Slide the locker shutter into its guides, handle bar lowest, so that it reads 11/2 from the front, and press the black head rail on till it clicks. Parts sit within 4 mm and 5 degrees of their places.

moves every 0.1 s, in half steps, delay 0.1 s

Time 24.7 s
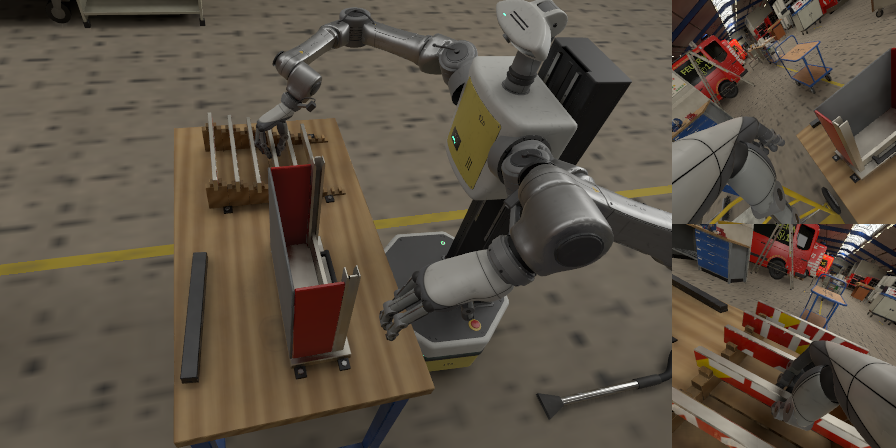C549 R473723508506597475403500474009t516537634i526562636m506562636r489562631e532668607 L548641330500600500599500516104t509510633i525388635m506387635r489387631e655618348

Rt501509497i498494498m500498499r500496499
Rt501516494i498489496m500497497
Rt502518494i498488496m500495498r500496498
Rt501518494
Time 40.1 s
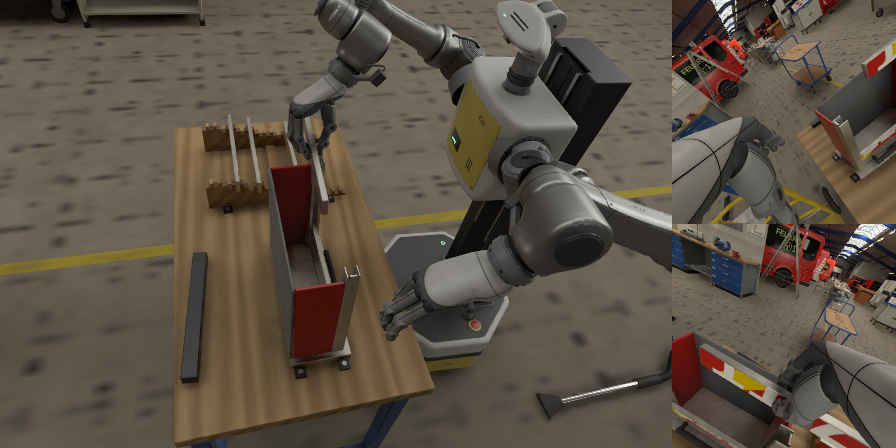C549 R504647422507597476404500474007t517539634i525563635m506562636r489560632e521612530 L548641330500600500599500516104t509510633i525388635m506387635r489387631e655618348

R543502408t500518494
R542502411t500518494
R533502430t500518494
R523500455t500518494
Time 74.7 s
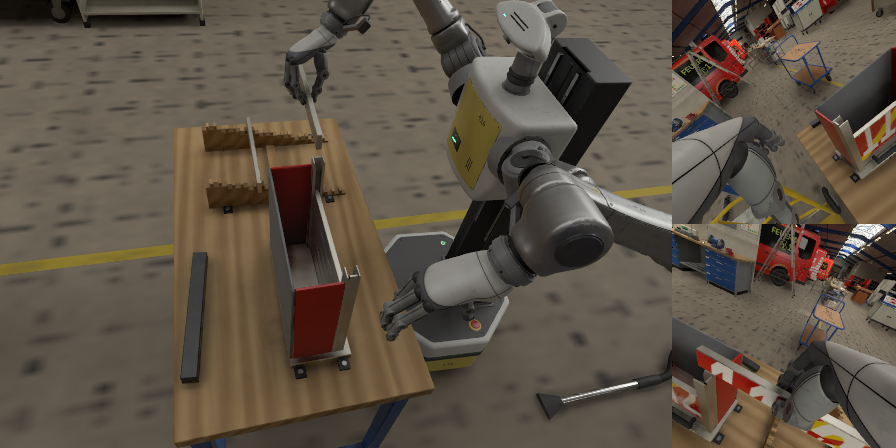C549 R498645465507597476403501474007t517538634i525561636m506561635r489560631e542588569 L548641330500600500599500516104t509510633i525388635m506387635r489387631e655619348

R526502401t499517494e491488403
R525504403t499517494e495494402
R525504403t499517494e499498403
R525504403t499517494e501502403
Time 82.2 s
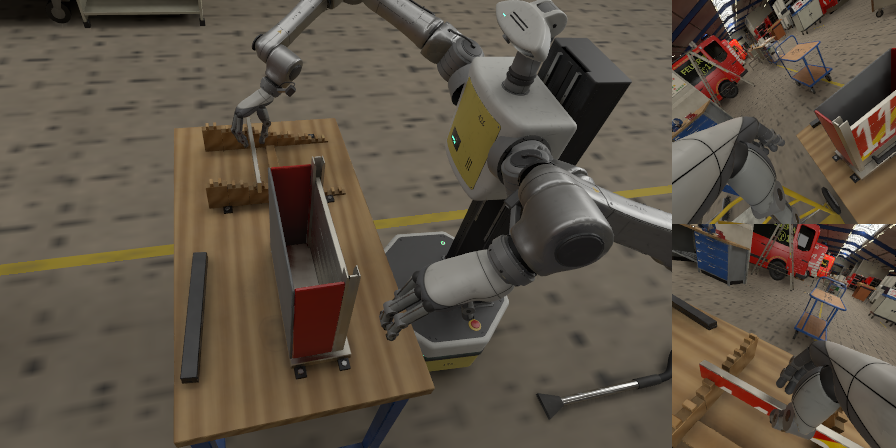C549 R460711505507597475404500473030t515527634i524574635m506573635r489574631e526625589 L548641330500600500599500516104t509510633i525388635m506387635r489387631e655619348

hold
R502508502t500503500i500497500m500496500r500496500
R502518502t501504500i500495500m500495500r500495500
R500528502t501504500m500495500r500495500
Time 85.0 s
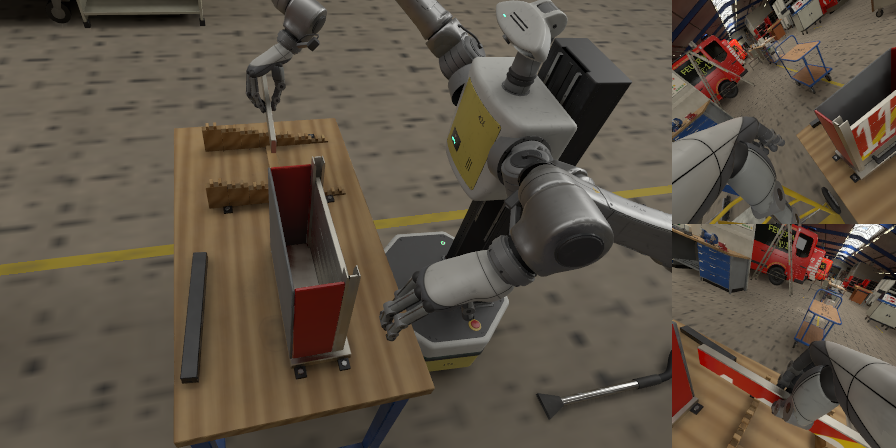C549 R473664486506597475403499474007t516538634i524561636m507560636r489559632e535604583 L548641330500600500599500516104t509510633i525388635m506387635r489387631e655619348

R539414447t501519493e510462459
R543428432t501518493e506462446
R545448420t501518493e502466434
R545472410t501519494e498470425
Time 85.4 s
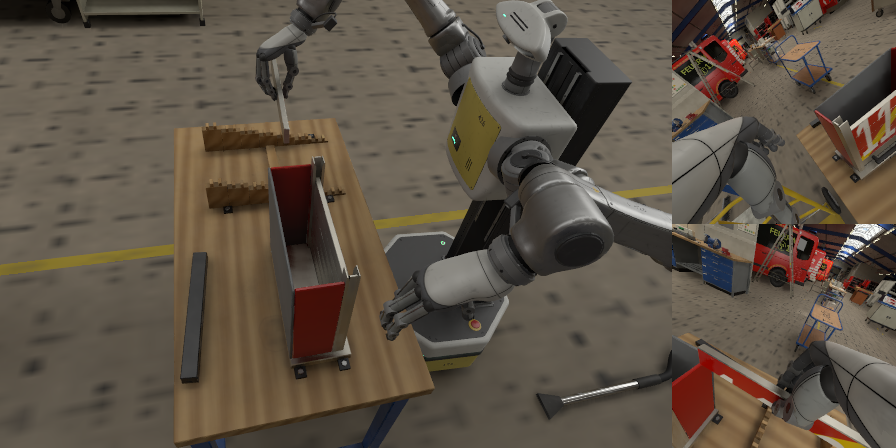C549 R482647473506597475403499474007t516538634i524561636m507560636r489559632e538595574 L548641330500600500599500516104t509510633i525388635m506387635r489387631e655619348

R545490404t501519494e495476416
R543498404t501519494e498480413
R543502404t501519493e500484409
R545504404t501519493e502488407
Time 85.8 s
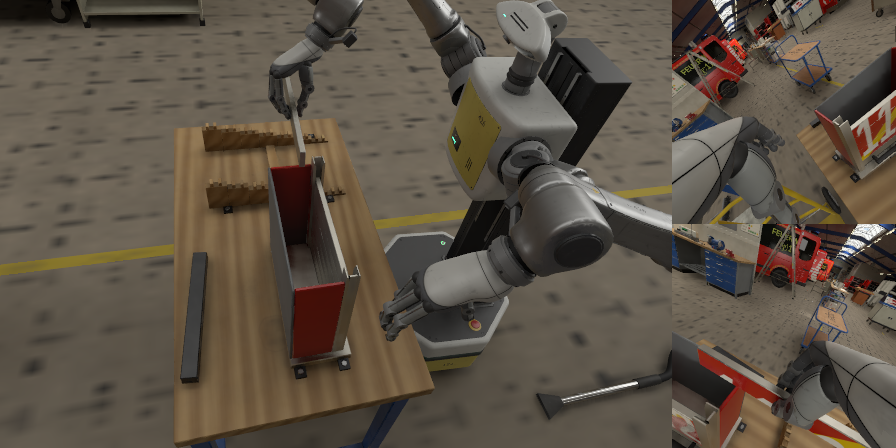C549 R491645451506597476403500474007t516538634i524561636m507560636r489559632e538588556 L548641330500600500599500516104t509510633i525388635m506387635r489387631e655619348

R545504404t501519493e505492406
R544504402498500500500t501518493e509496404
R544506402t501518493
R545504404t501518494
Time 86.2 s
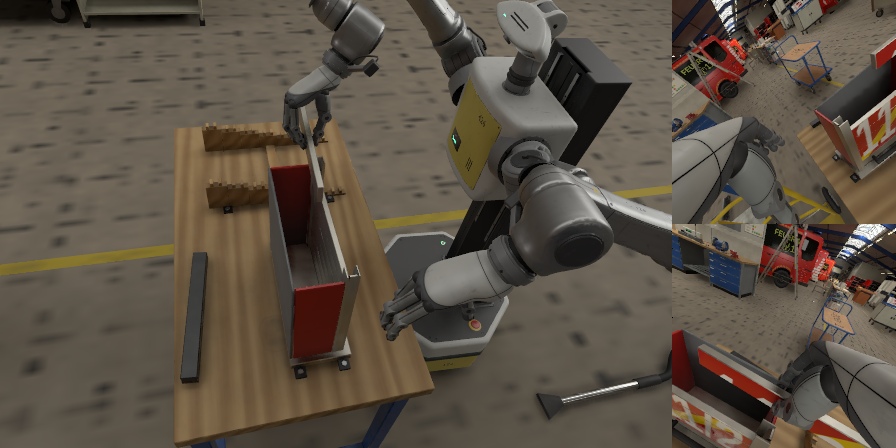C549 R501647428507597475403500474007t516538634i524561636m507560636r489559632e540586536 L548641330500600500599500516104t509510633i525388635m506387635r489387631e655619348

R545504404t501519494
R546504402t501519494
R543504408t501519494
R534502426t501519494e524516425
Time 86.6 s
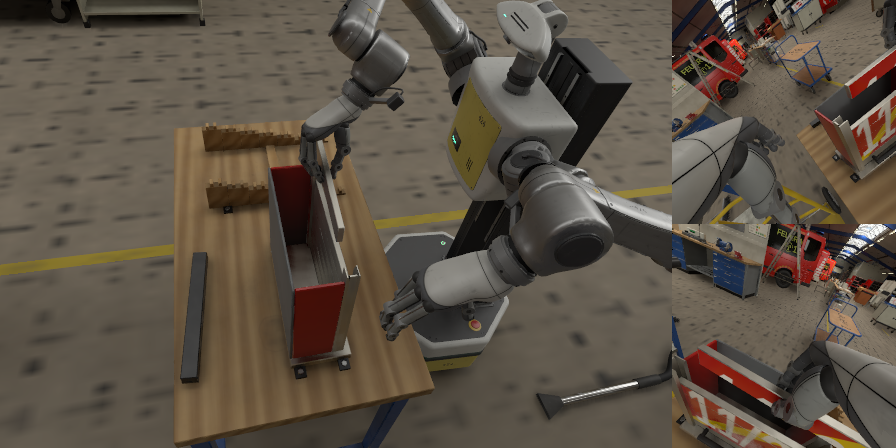C549 R511649406507597476403500474007t516538634i524561636m507560636r489559632e543588515 L548641330500600500599500516104t509510633i525388635m506387635r489387631e655619348

R524500453t501519493
R513498480t501519493
Rt501519493
Rt500518493
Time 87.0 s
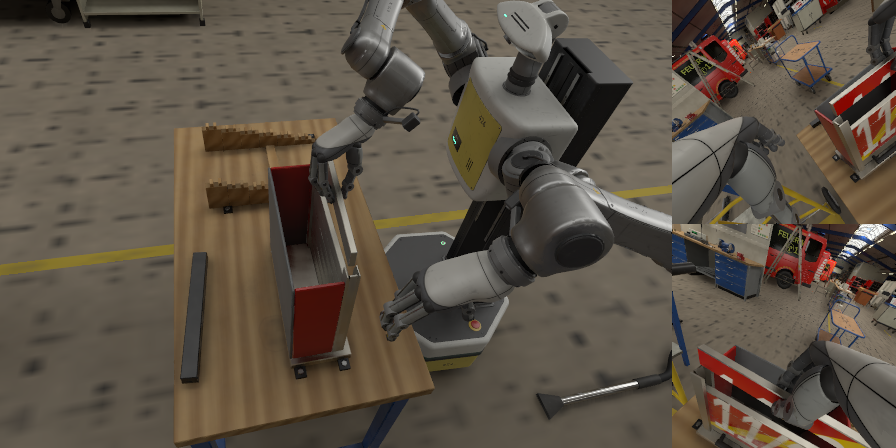C549 R515649397507597475403500474007t516538634i524561636m507560636r489559632e547591503 L548641330500600500599500516104t509510633i525388635m506387635r489387631e655618348

Rt500518494
Rt500518494
R500502502500494502500t500519494i499489496
R497508504498490502500t500519494
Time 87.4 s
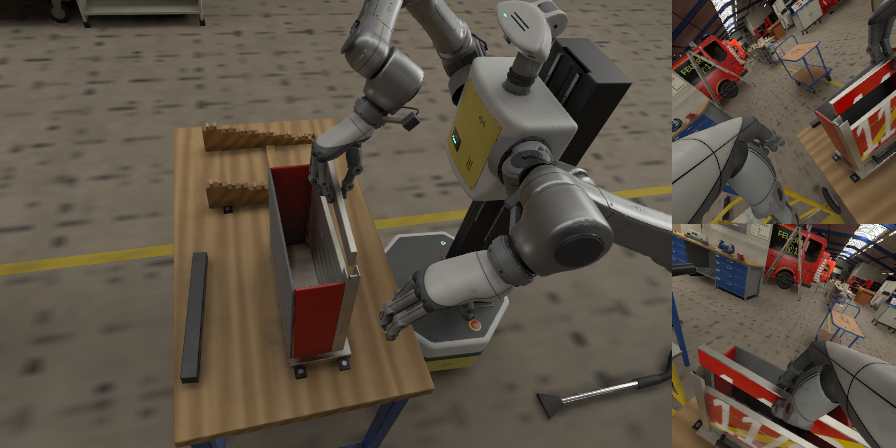C549 R515649397506597475404500473007t516537634i524561635m507560636r489559632e547590503 L548641330500600500599500516104t509510633i525388635m506387635r489387631e655618348

R497512506t500519493
R499514504t500519493
R504516503t500519493
R504520503t500519493
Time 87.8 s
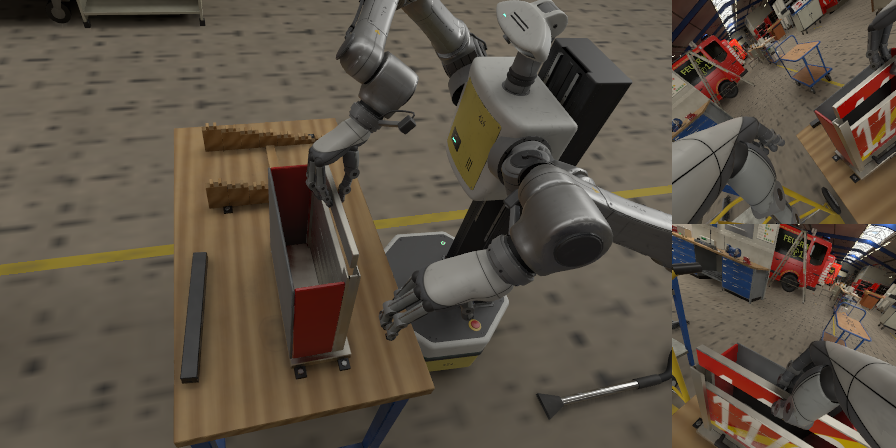C549 R514653397507596474405499470007t516537634i525561636m507560636r489559632e545592505 L548641330500600500599500516104t509510633i525388635m506387635r489387631e655618348

R502526502t500519493
R502530502t500519493
R501518504t500519493
R501504504t500519494
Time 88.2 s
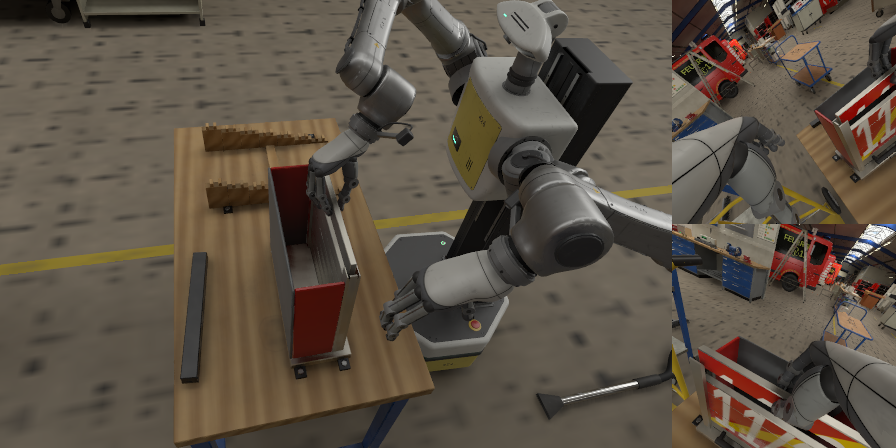C549 R514659397507596474405499470007t516538634i525561636m507560636r489559631e544593504 L548641330500600500599500516104t509510633i525388635m506387635r489387631e655618348

Rt500519494
Rt500519494
R502500502t500519493
R502508502t500519493
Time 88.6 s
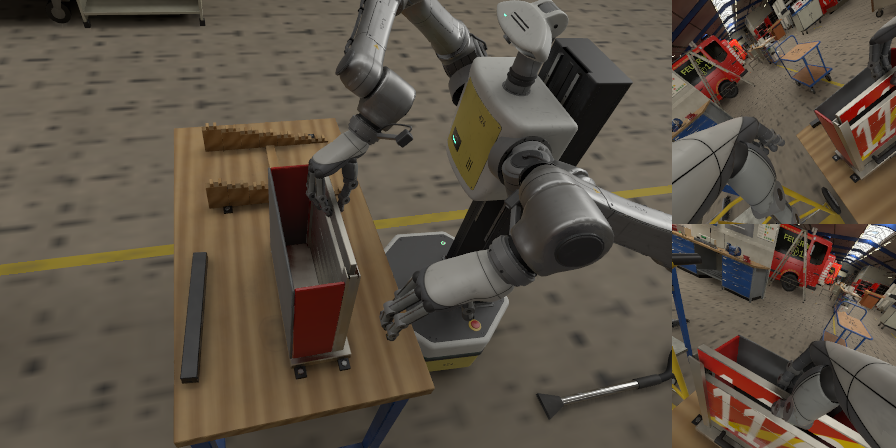C549 R514659397507596474405499470007t516537635i525561636m507560636r489559631e544593504 L548641330500600500599500516104t509510633i525388635m506387635r489387631e655618348

R502516502502500500500t500519493
R502526502t500519493
R504530503t500519493
R504526503t500519493
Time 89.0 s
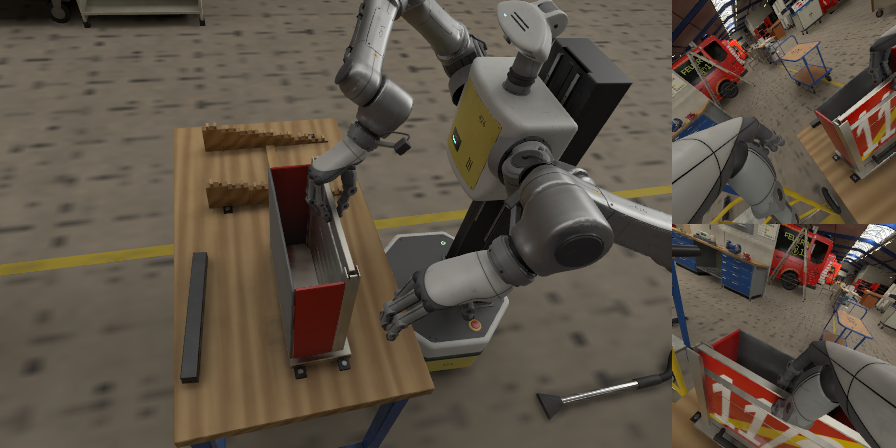C549 R514664397507597475405499470007t516538634i525561636m507560636r489559631e544595503 L548641330500600500599500516104t509510633i525388635m506387635r489387631e655618348

R501518504t500519493m499494497
R501508504t500519493
Rt500519493
Rt500519494
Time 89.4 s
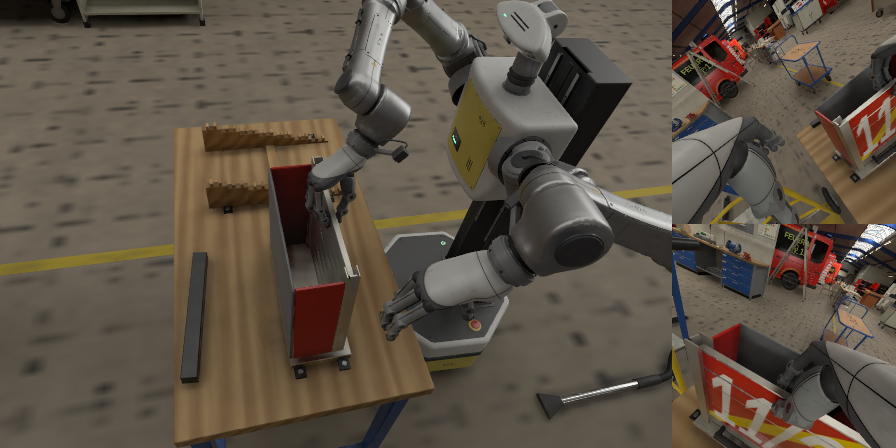C549 R514667397507597475405499470007t516538634i525561636m506560635r489559631e543596502 L548641330500600500599500516104t509510633i525388635m506387635r489387631e655618348

Rt500519494
R502500502t500514495i498491497m500496498r500498499
R502498502t500505498i499497499m500499499r500499500
Rt500499500i500501500m500501500r500501500
R502496502
R504492503i500501500m500501500r500501500
R504476503t500500499i500501500m500501500r500502500
R503454505t500498500i500503500m500503500r500503500
R497426506496498497500t499494500i500507500m500508500r500509500e504488513
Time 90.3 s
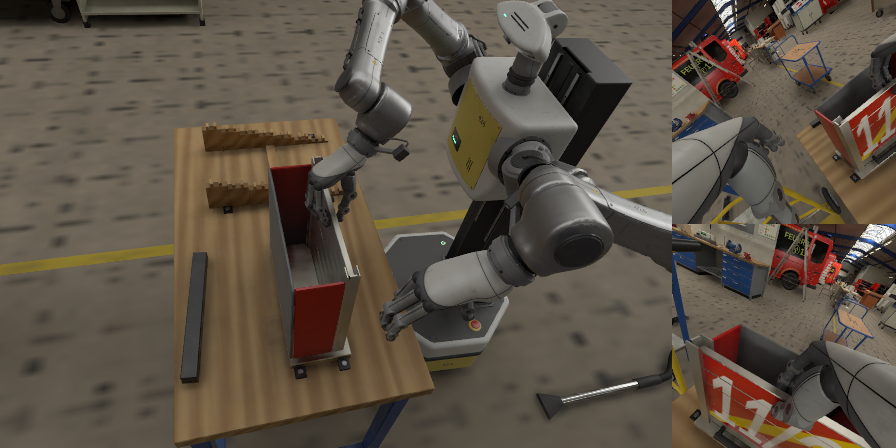C549 R514665397507597475405499470011t516535634i525563636m506562635r489561632e543595502 L548641330500600500599500516104t509510633i525388635m506387635r489387631e655618348

R485410508493498495500t499491500i500510500m500510500r500510500
R453432513486496488500t499491500i500510500m500511500r500513500
R423466516479494478500t499495500r500508500
R406488520475492476500
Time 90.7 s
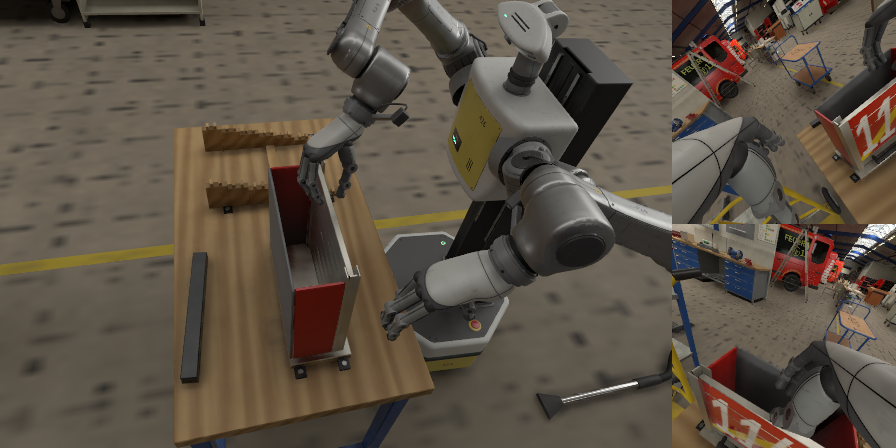C549 R510649398512595470405502468029t515527634i525573636m506572635r489572632e541594508 L549641330500600500599500516104t509510633i525388635m506387635r489387631e655619348

R406498520473492476500
R427500517479494480500
R449498512484496487500
R479498507491498493500
